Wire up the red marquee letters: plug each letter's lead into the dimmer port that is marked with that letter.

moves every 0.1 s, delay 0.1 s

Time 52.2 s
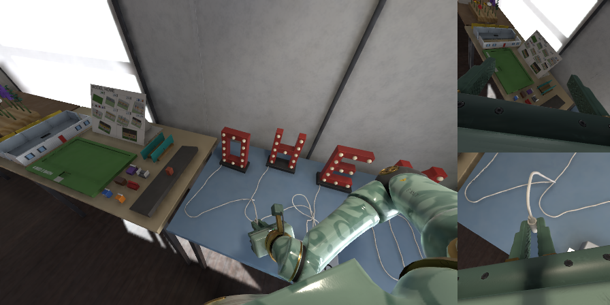C545 R525639309475569568594500534011e600579303 L368520279462529588586477545110e370561192 E483544

R548498483512493505500e550476457
R549498483508495503500e545470458
R550498484504497502500e535466463
R551499485e527463471
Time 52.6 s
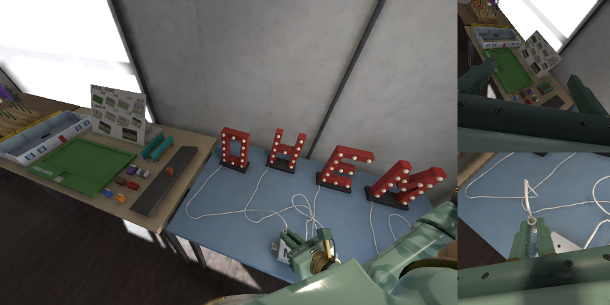C545 R547639301465556575590499543011e621569286 L368520279462529588586477545110e370562192 E483544

R551499485e519465476
R550499485e515467479
R549501485
R541513488
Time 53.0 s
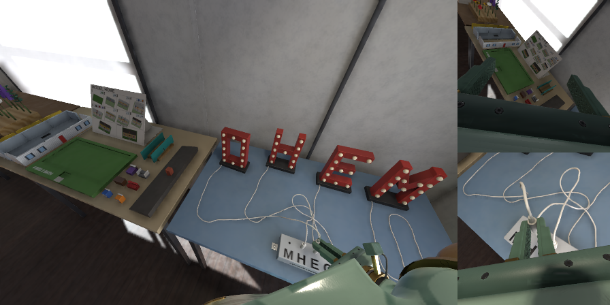C545 R569639294463555575590500544011e631553274 L368520279462529588586477545110e370562192 E483544

R531525491
R516527496
R505522499
R500512500
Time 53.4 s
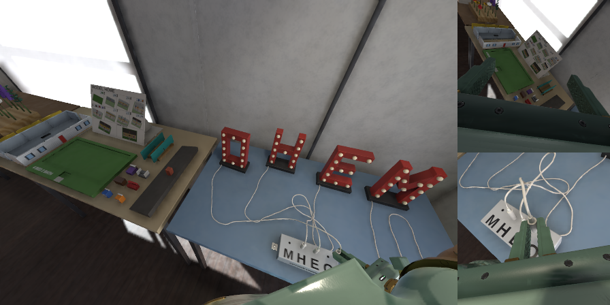C545 R583647290463555575589500545011e631555274 L368520279462529588586477545110e370562192 E483544

R499503500
hold
hold
R500500500
R501502501
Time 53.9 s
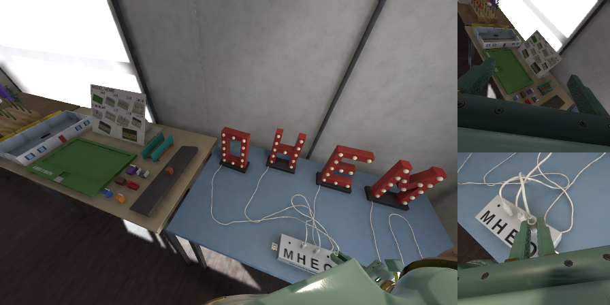C545 R583650290463555575590500544011e630558274 L368520279462529588586477545110e370562192 E483544

R501504502
R501505502
R501505502
R501505501
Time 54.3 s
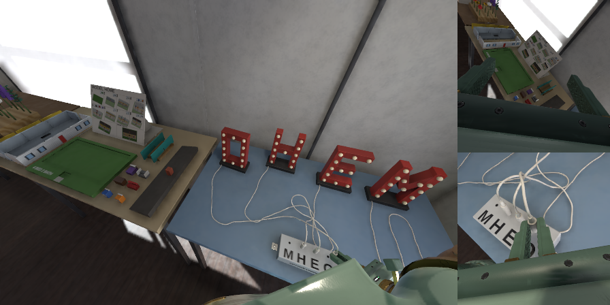C545 R584652291463555575590500544011e630559275 L368520279462529588586477545110e370562192 E483544

R501505501
R501505502
R501505501
R500505500
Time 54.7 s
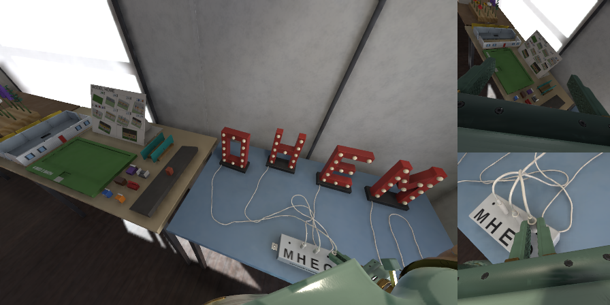C545 R584654292463555575590500544011e629561275 L368520279462529588586477545110e370562192 E483544

R500505500
R500505500
R500505500
R500505500
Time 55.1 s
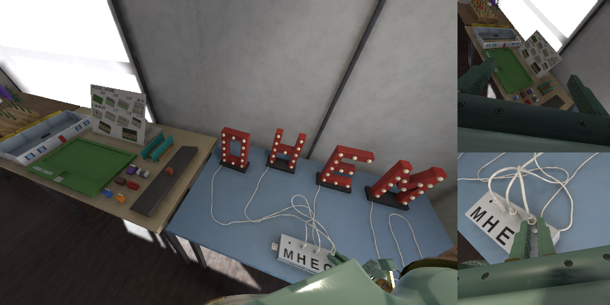C545 R584657292463555575590500544011e628563276 L368520279462529588586477545110e370562192 E483544

R501506499
R501507499
R501509500
R501510500
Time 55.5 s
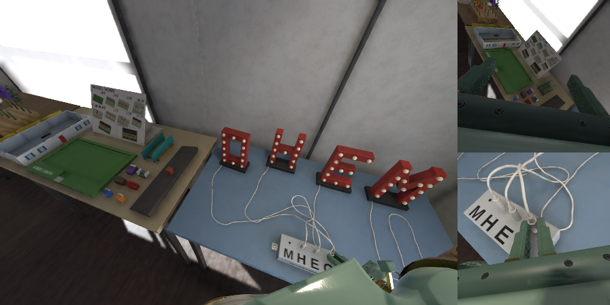C545 R584658292463553576590499544011e628565276 L368520279462529588586477545110e370562193 E483544

R501510500
hold
hold
R501503500
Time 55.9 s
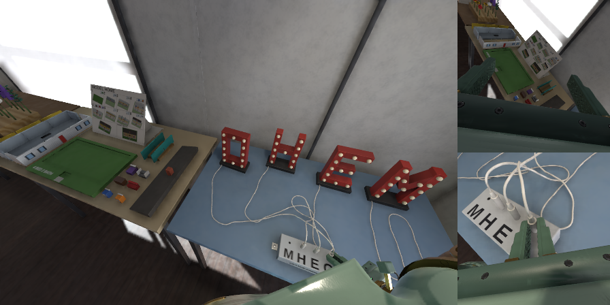C545 R584659292463553576590499544011e628566276 L368520279462529588586477545110e371562193 E483544

R501500500
R500499500
hold
hold
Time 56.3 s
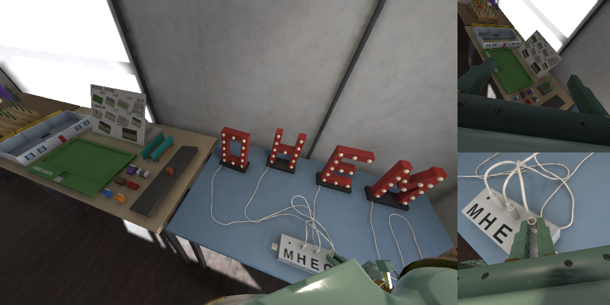C545 R584659292463555575590500544011e628565276 L368520279462529588586477545110e370561192 E483544

hold
R500499500501500500519
hold
hold
hold
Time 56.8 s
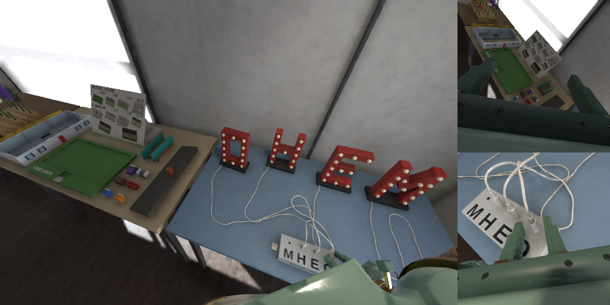C545 R584659292463554575590499544030e628565276 L368520279462529588586477545110e370561192 E483544

R501499499
R503496495
R504491492
R503481494
R501472497499501500500
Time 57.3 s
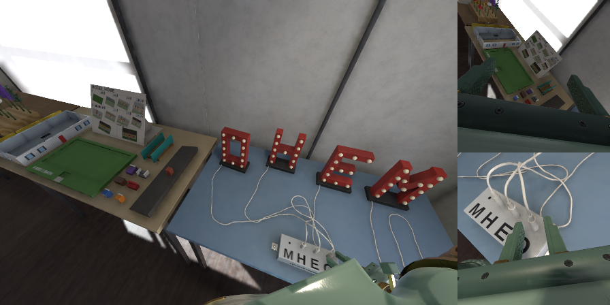C545 R585657290463554575590499544030e628563275 L368520279462529588586477545110e370562192 E483544

R502471500494504498500
R505475500489506495500
R511485499487507494500
R519495497485508495500
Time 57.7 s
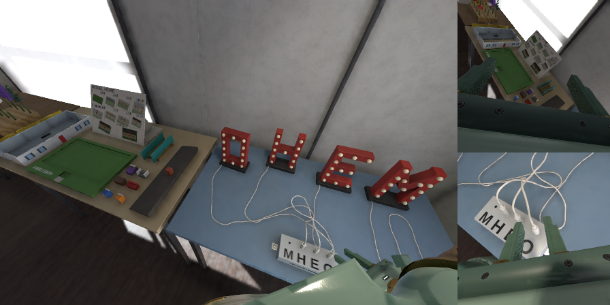C545 R587645289470562572592499539030e633548272 L368520279462529588586477545110e370562192 E483544

R527500497484509495500
R534501496484509495500
R539500495484509496500
R542500495484509497500
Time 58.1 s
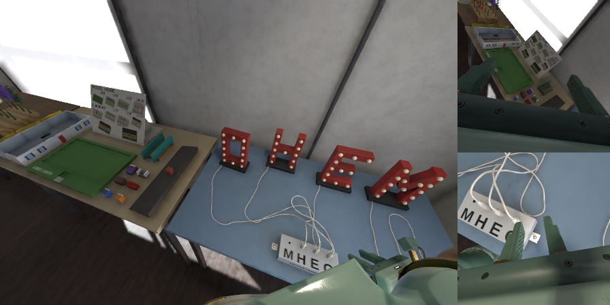C545 R598644288484580558596499527030e634534267 L368520279462529588586477545110e370562192 E483544

R544500495483509497500
R545500495483509497500
R544500495483509498500
R544500495483509498500
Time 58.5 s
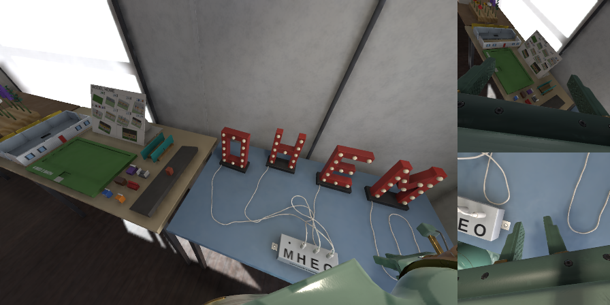C545 R617644286495592538599500513030e633522264 L368520279462529588586477545110e370562192 E483544

R544500494483509499500
R544500494483509500500
R544500494483509500500
R544501494483509500500
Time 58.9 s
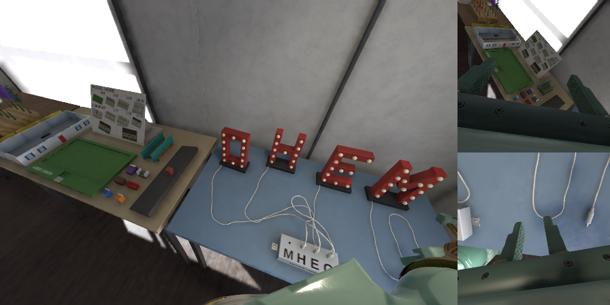C545 R636644284500599514600500500030e631518267 L368520279462529588586477545110e370562192 E483544

R544502494483509501500e502516509
R542503494483509502500
R538507494483509502500
R532511495483509503500
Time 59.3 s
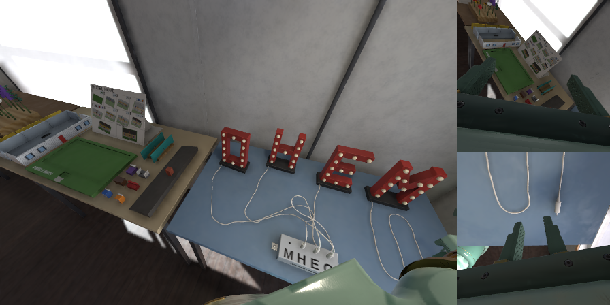C545 R655645282498599489599500486030e632524271 L368520279462529588586477545110e370562192 E483544

R524516497483508503500
R517520498484508503500
R510522498488506502500
R504521498494504501500
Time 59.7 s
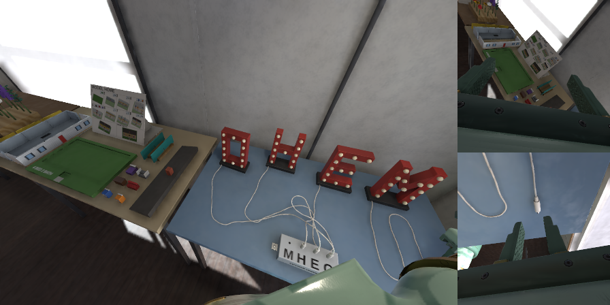C545 R666651281490593465596501473030e632545274 L368520279462529588586477545110e370561192 E483544

R501513499
hold
R500500501
hold
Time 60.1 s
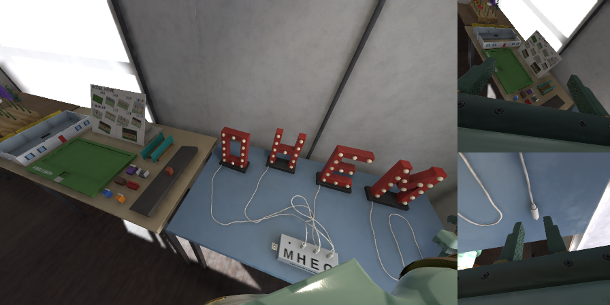C545 R667657280487591460595500470030e630556275 L368520279462529588586477545110e370561192 E483544

R500500500
hold
R499502497499501500500
R498506493
R498512490499502500500
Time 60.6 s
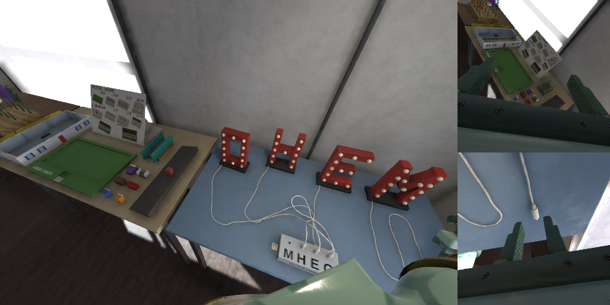C545 R667658280487591460595500469030e630557275 L368520279462529588586477545110e370561192 E483544

R497516488499503500500
R497518488
R497519490500501500500
R498517492
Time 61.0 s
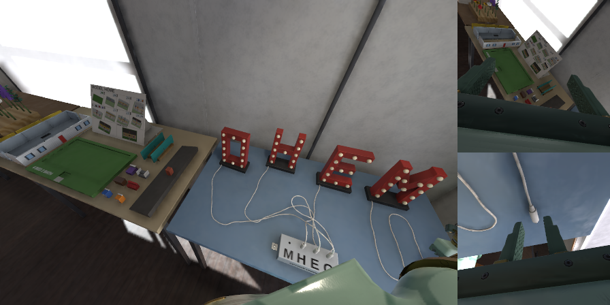C545 R666664275486590460594500466030e629563274 L368520279462529588586477545110e370561192 E483544

R499512495
R500508497
R500506499
R500504500
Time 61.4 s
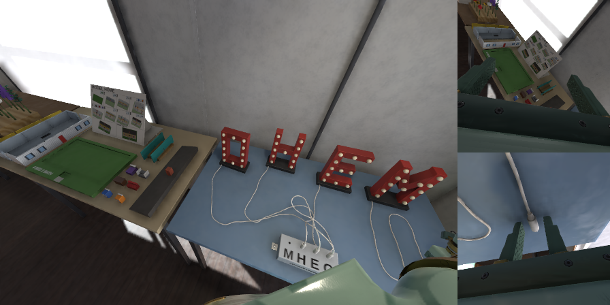C545 R665670273486590460594500466030e627569273 L368520279462529588586477545110e370561192 E483544

hold
R500501500
hold
hold
R500501500500500500470
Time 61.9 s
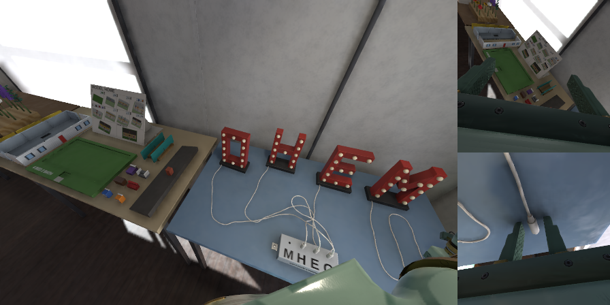C545 R665671273486590460594500466030e627571273 L368520279462529588586477545110e370561192 E483544

hold
hold
hold
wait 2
R500489500
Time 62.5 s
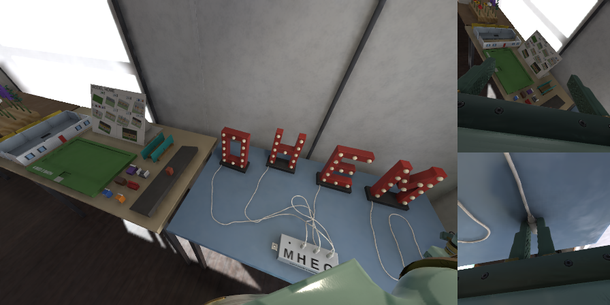C545 R665671273486590460594500466011e627571273 L368520279462529588586477545110e370562192 E483544

R500477500502500500500
R500466500507498498500
R498461500512496497500
R496461501514496496500
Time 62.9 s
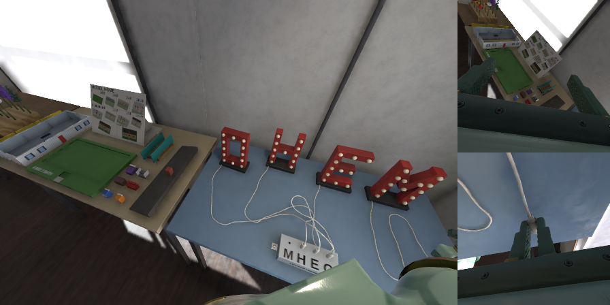C545 R665663273488592464595500468011e631555273 L368520279462529588586477545110e370561192 E483544

R496465501516495496500
R493471501517495496500e498452494
R488476503517495495500
R478483505516495496500
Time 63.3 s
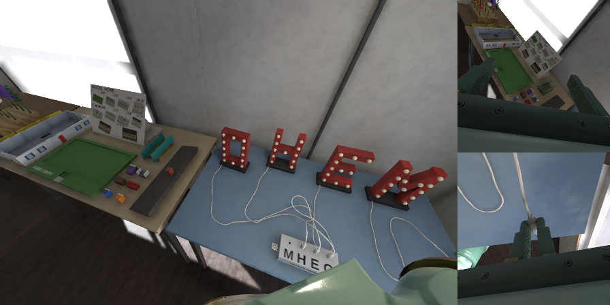C545 R663648274496599486597500475011e632530274 L368520279462529588586477545110e370562192 E483544

R470489507516495497500
R460494510517495497500
R453496512517495497500
R450497514516494498500
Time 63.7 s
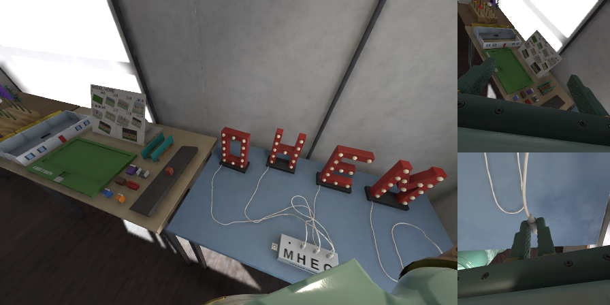C545 R651642277503599511598499483011e632518260 L368520279462529588586477545110e370562192 E483544

R449497515516494499500
R449497516516495499500
R448497516516495499500e500523459
R448497515516495499500e498530464
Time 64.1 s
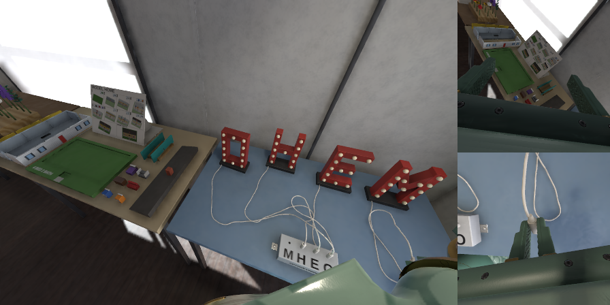C545 R629641282504594535600499490011e633521239 L368520279462529588586477545110e370562192 E483544

R449498515516495499500e498533469
R459498512514495499500e503522499
R470498509510496500500e510505549
R473499508508497501500e510504571
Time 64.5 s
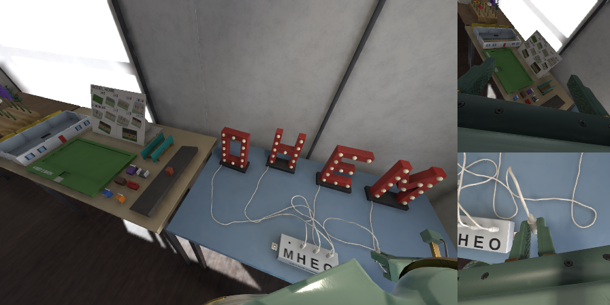C545 R608640288503583555600498498011e634533230 L368520279462529588586477545110e370562193 E483544

R470500510509497501500e505515568
R463499511512497501500e496531574
R454498511515496500500
R448498513517495500500e477561569
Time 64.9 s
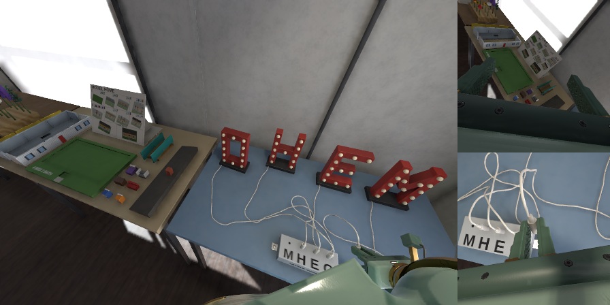C545 R594640292498574567600500503011e635539261 L368520279462529588586477545110e370562192 E483544

R448498515518494501500e472563546
R449499513517495502500e473559524
R451499512517495502500e476553508
R453503512513496501500e479546498
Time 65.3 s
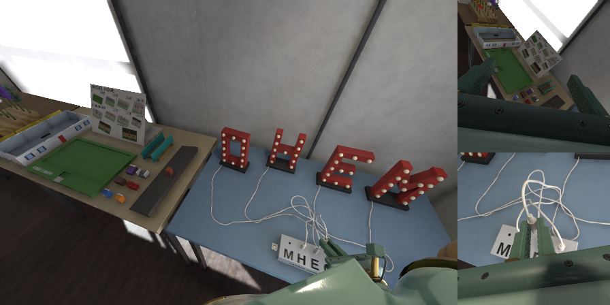C545 R571640297491555583599500511011e625565282 L368520279462530588586477545110e370562192 E483544

R458508511508497501500e481538494
R475513507504498500500e486525496
R492517503e493513496
R500511501
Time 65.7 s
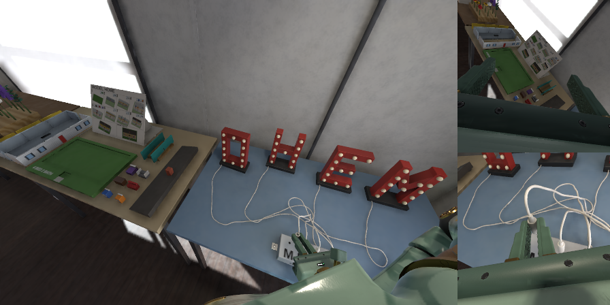C545 R554643301487543589599500514011e616582281 L368520279462529588586477545110e370562192 E483544

hold
R501500500
hold
hold
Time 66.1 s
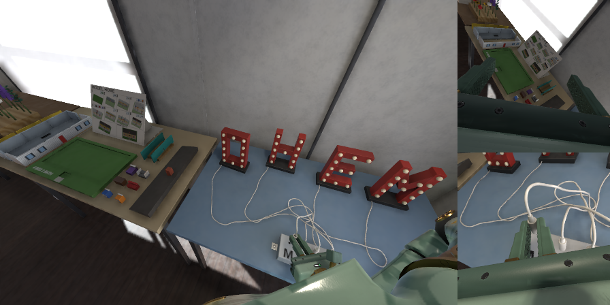C545 R554646302487543589599500515011e616584280 L368520279462529588586477545110e370562192 E483544

R501507502
R502514503
R501517502
R500517500e497508494
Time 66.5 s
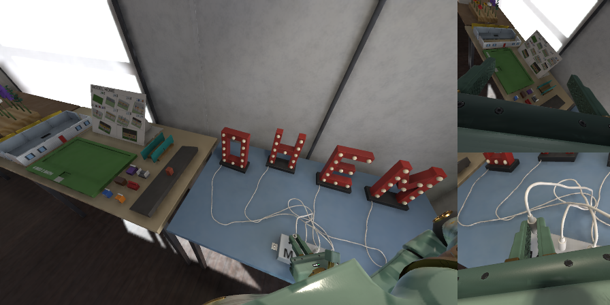C545 R554649303487543589599499515011e615585280 L368520279462529588586477545110e370562192 E483544

R500513500e499507493
R501509499e499504497
R500506499
R500504500
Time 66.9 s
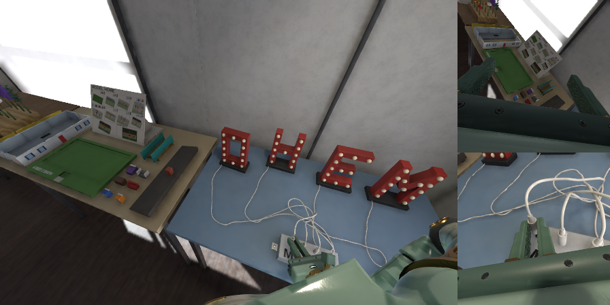C545 R554655303487543589599499515011e614587278 L368520279462529588586477545110e370561192 E483544

R500504500
R500504500
R500505500e500503494
R500506500e501503493
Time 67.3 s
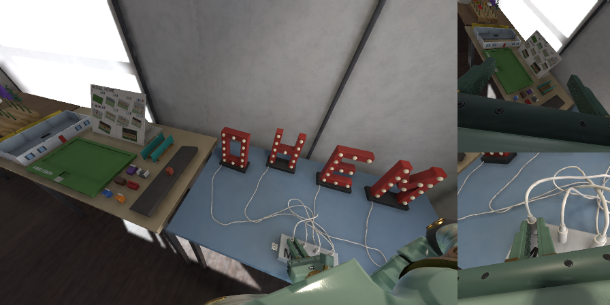C545 R554657303487543589599499515011e613588278 L368520279462529588586477545110e370562192 E483544

R500506499
R500507499
R500509500
R500508500
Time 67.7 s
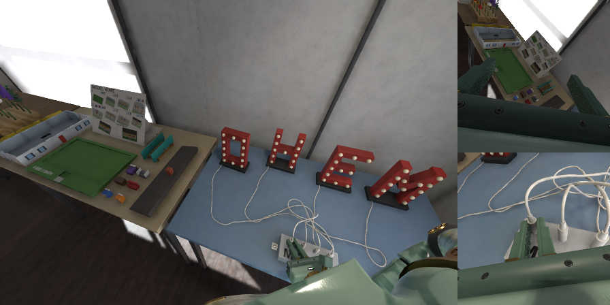C545 R554658303487542590599499515011e613590276 L368520279462529588586477545110e370562193 E483544

R500507499
hold
hold
R500503500
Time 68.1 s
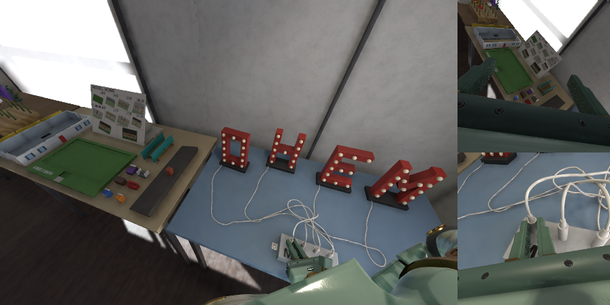C545 R554659303487540590599499515011e613590276 L368520279462529588586477545110e370562193 E483544

R500500500
hold
R500499500
hold
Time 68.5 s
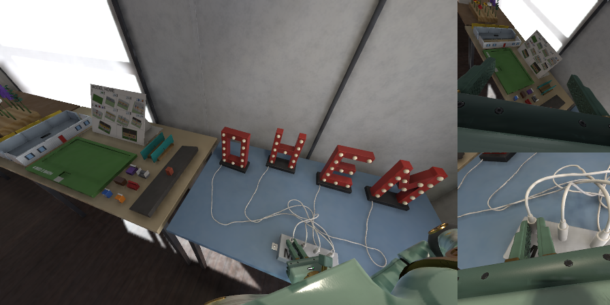C545 R554659303487543589599499515011e613589276 L368520279462529588586477545110e370561192 E483544

hold
R500499500501500500511
hold
hold
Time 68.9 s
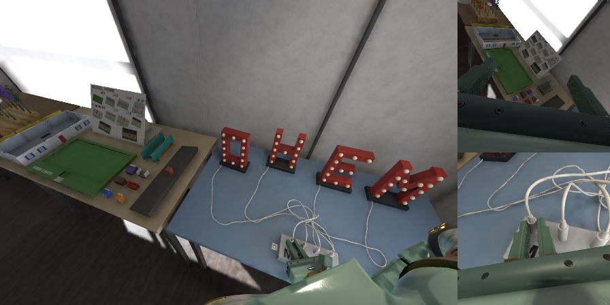C545 R554659303487543589599499515023e613589276 L368520279462529588586477545110e370561192 E483544

hold
R501500498
R501497494499500501500
R502494489
R502491486500499500500
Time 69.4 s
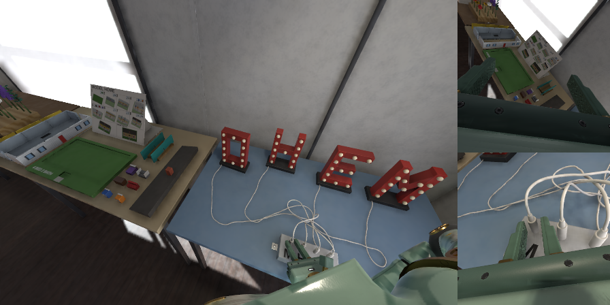C545 R554658302486543589599500515022e614589275 L368520279462529588586477545110e370561192 E483544

R501488485501497500500
R500487486501492500500
R499488488500488500500
R498490491500486500500e508483510
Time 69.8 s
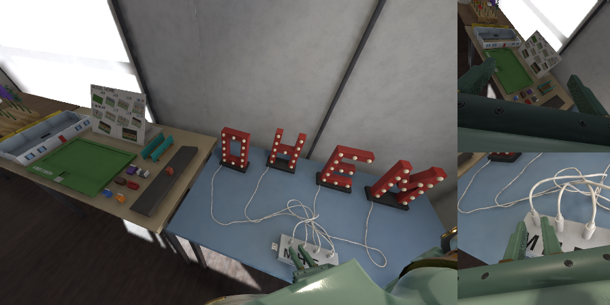C545 R555653295481543588598500521022e617587274 L368520279462529588586477545110e370561192 E483544

R498491492500486500500
R499492494500488500500
R499494495500491501500
R500497497
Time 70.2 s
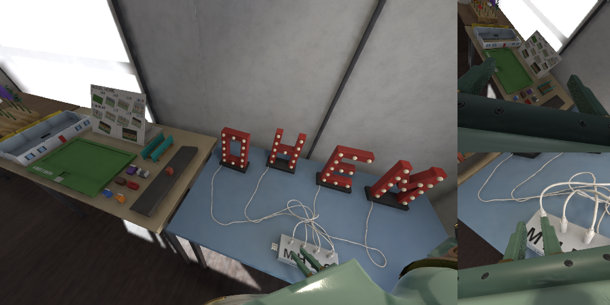C545 R554649292464543583592500540022e620579277 L368520279462529588586477545110e370562192 E483544

R500499499500499500500
hold
R500500500
R501499499500500500540
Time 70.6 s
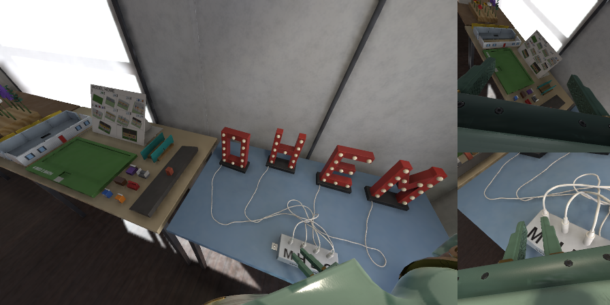C545 R554649291461543581590500544022e621578278 L368520279462529588586477545110e370562192 E483544

R504492496497500499540
R509484491494500497534
R519479488491500496500
R529478488490500495500
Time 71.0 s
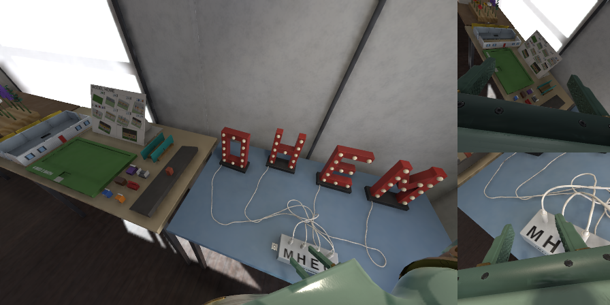C545 R556645289462548579590500543069e624573277 L368520279462529588586477545110e370562192 E483544

R535479488489500495500
R535481489490500495500
R529484492492500496500
R520489494494500497500
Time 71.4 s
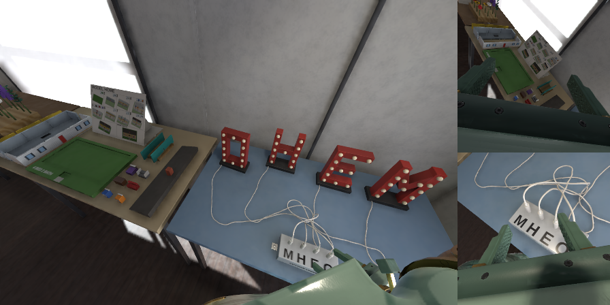C545 R570636284466563570590500543070e632551272 L368520279462529588586477545110e370562192 E483544

R510494497
R503498499499500500500
hold
hold
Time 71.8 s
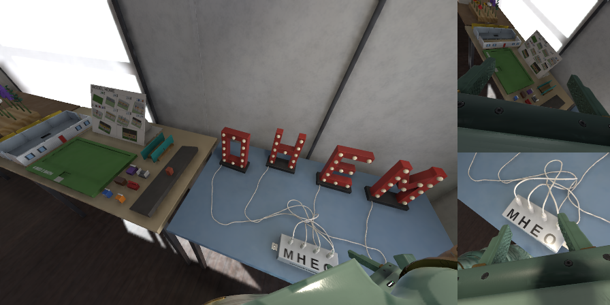C545 R576633282468567566590500543070e634541269 L368520279462529588586477545110e370562192 E483544

hold
hold
hold
hold
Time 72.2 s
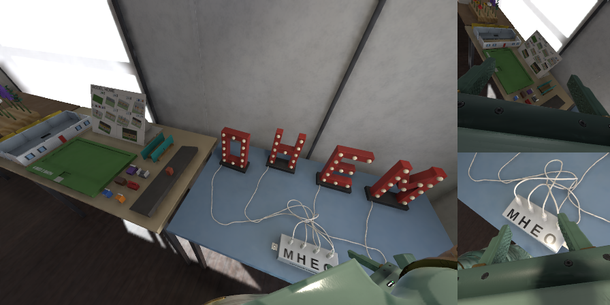C545 R576633282468567567590500543070e634541269 L368520279462529588586477545110e370562192 E483544

hold
hold
hold
hold
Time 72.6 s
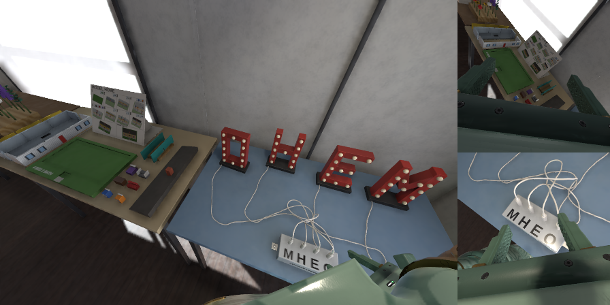C545 R576633282468567567590500543070e634541269 L368520279462529588586477545110e370562192 E483544

done
